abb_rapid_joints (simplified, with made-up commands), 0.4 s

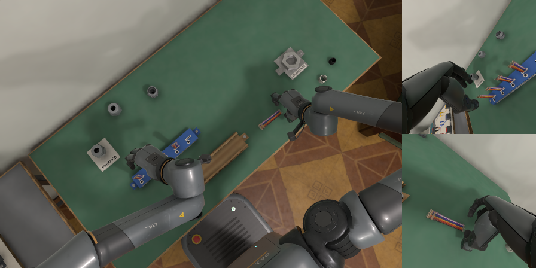R joints 42 119 -86 124 -146 18 -102, 361 -445 27, 0 0 -100, 98 -19 0, 19, tips 17 22 108, 26 71 109, 6 44 75, -13 40 66. L joints 112 40 -104 129 71 -91 108, 460 25 192, -4 41 -91, -100 -9 0, 43, tips 17 -17 124, 26 -77 124, 6 -76 125, -15 -77 121. Torso joints 627. Camera 317 -59 1057, 14 -11 -98, -62 -78 -1
T_ROB_R: MoveAbsJ [42.4,119.4,-85.9,124.1,-145.6,17.6,-102.1], v10, fine, tool0;
T_ROB_R: g_MoveTo 19.1;
T_ROB_R: Set_thumb [17.2,21.9,107.5];
T_ROB_R: Set_index [26.2,71.1,108.7];
T_ROB_R: Set_middle [5.6,43.8,74.9];
T_ROB_R: Set_ring [-13.1,40.3,66.2];
T_ROB_L: MoveAbsJ [111.9,39.8,-104.0,128.5,71.0,-91.2,108.4], v10, fine, tool0;
T_ROB_L: g_MoveTo 43.0;
T_ROB_L: Set_thumb [17.0,-17.0,123.6];
T_ROB_L: Set_index [26.2,-76.6,124.4];
T_ROB_L: Set_middle [5.6,-76.4,124.9];
T_ROB_L: Set_ring [-15.3,-76.8,120.6];
Set_torso [626.6];

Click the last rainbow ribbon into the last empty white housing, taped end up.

T_ROB_R: MoveAbsJ [42.6,118.7,-86.3,123.8,-146.7,18.0,-101.0], v10, fine, tool0;
T_ROB_R: g_MoveTo 18.8;
T_ROB_R: Set_thumb [17.2,22.0,107.6];
T_ROB_R: Set_index [26.0,71.0,108.5];
T_ROB_R: Set_middle [5.6,43.8,74.7];
T_ROB_R: Set_ring [-13.3,40.6,66.1];
T_ROB_L: MoveAbsJ [111.9,39.7,-104.0,128.5,71.0,-91.2,108.3], v10, fine, tool0;
T_ROB_L: g_MoveTo 43.1;
T_ROB_L: Set_thumb [17.1,-16.7,123.6];
T_ROB_L: Set_index [26.0,-76.7,124.3];
T_ROB_L: Set_middle [5.6,-76.4,124.8];
T_ROB_L: Set_ring [-15.5,-76.9,120.6];
